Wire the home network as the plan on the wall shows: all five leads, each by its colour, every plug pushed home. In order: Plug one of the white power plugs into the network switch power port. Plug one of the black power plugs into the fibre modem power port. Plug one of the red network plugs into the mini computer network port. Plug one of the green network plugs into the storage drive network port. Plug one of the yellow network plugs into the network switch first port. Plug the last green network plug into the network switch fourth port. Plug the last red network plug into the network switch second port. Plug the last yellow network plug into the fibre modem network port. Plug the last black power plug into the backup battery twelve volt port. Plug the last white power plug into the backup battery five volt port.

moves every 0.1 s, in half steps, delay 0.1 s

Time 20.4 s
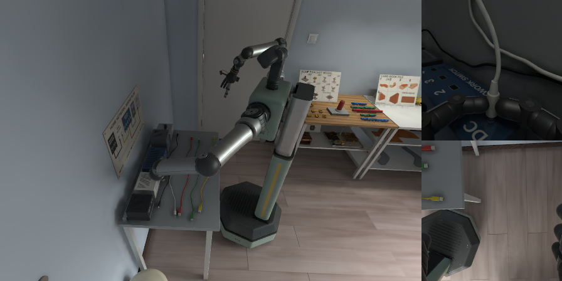C539 R538678617468595499499500600126t500425645i523574647m500574647r477574647e629600647 L442746475498569572499572431004t500512628i523422645m500490630r477422645e506653400

L497498501500500500500
L496498500
L490498502
L486498502
L479498501
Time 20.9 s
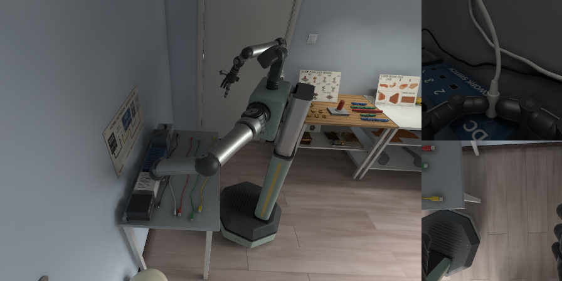C539 R538678617468595499499500600126t500425645i523574647m500574647r477574647e629600647 L442746475498569572500572431004t500512628i523422645m500490630r477422645e506654400

L474500502
L470500502t500481486m500530474
L468498501
L472500501
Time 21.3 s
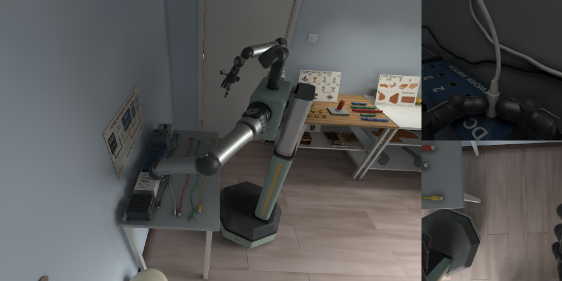C539 R538678617468595499499500600126t500425645i523574647m500574647r477574647e629600647 L440746475497570572500572430004t500512628i523422645m500490630r477422645e505654401

hold
hold
L481500502
L488500501t500485490m500525481
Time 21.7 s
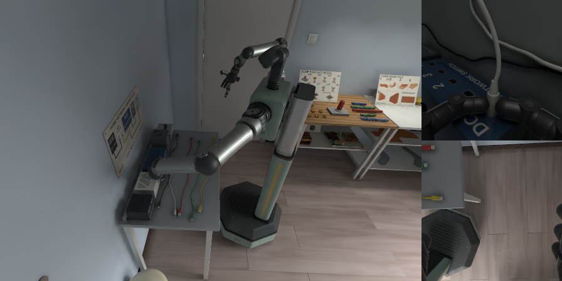C539 R538678617468595499499500600126t500425645i523574647m500574647r477574647e629600647 L440746475497571571500571429004t500512628i523422645m500490630r477422645e505654401

L496500500t500495497m500510495
L500498500t500501500m500501500
Lm500499500
Lt500501500
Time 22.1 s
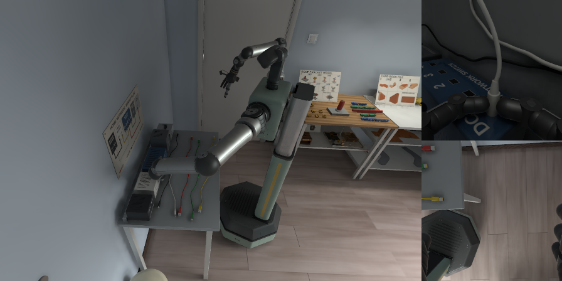C539 R537678618468595499499500600126t500425645i523574647m500574647r477574647e629600647 L440746475497570571500571430006t500514628i523422645m500490631r477422645e505654400

Lm500499500
L504500500t500503500m500497500
L520496497501500498500t500507500i500492496m500492500r500492496
L539488493498498499500t500509501i500484491m500492500r500486493
